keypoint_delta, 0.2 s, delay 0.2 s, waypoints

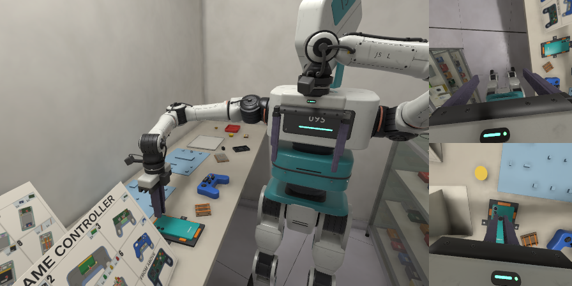R -198 534 667, 0 100 0, 32 0 95, 15. L 215 263 516, 0 100 0, -91 0 41, 128. Base. Camera 611, 0 38 92, 100 1 0

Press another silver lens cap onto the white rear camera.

R494530482502500504499500496 L500500500 B499500500
